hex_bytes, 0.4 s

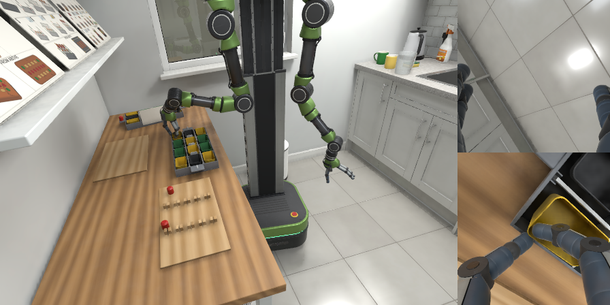R -382 622 1254, -6 100 4, 85 7 -52, 14, tips 0 -9 145, 12 7 144, -12 37 147. L 563 987 1192, 44 87 -24, -75 50 43, 126, tips 0 75 145, 12 -74 147, -12 -74 147. Base. Camera 1539, -5 53 85, 100 10 0

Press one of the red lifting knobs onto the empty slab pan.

800800800800800800D4B8007D080380083480D800800800800800800800800800000800800800800800800800800800800800800
